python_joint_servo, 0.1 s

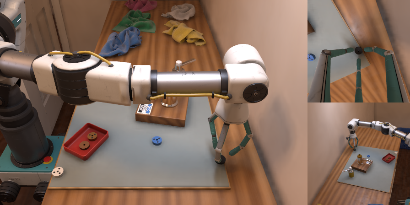R joints 110 31 -99 30 -83 92 -121, 797 -345 49, 0 0 -100, 51 -86 0, 40, tips 0 -26 199, 23 13 200, -23 13 200. Torso joints 174. Base. Camera 608 -860 654, -1 77 -63, 100 1 -1
arm.servo_j([1.921, 0.537, -1.725, 0.532, -1.444, 1.599, -2.113])
arm.gripper.move(0.040)
arm.move_thumb(0.000, -0.026, 0.199)
arm.move_index(0.023, 0.013, 0.200)
arm.move_middle(-0.023, 0.013, 0.200)
torso.move(0.174)
base.move(0.000, 0.000, 0.000)

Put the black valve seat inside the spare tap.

arm.servo_j([1.897, 0.540, -1.724, 0.536, -1.445, 1.575, -2.110])
arm.gripper.move(0.039)
arm.move_thumb(0.000, -0.025, 0.199)
arm.move_index(0.023, 0.014, 0.200)
